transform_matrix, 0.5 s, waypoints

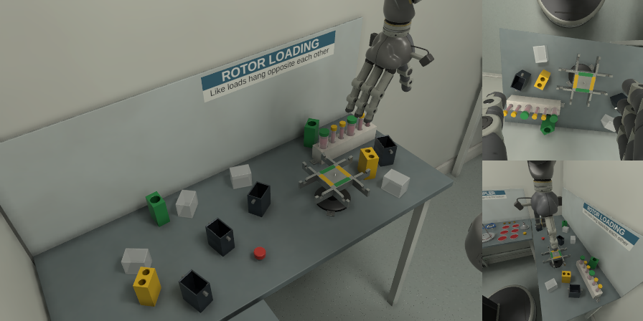R 531 -41 369, 0 0 -100, 0 100 0, 152, tips 0 -92 176, 30 90 178, 0 90 178, -30 90 178. Base. Camera -34 775 980, 64 -41 -65, -58 -81 -6
matrix: -1.000 0.001 0.002 0.531 0.001 1.000 0.000 -0.041 -0.002 0.000 -1.000 0.369; gripper: 0.152; thumb: 0.000 -0.092 0.176; index: 0.030 0.090 0.178; middle: 0.000 0.090 0.178; ring: -0.030 0.090 0.178
base: 0.000 0.000 0.000

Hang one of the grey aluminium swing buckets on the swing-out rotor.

matrix: -1.000 0.000 0.001 0.530 0.000 1.000 0.000 -0.038 -0.001 0.000 -1.000 0.369
base: 0.027 0.002 0.186
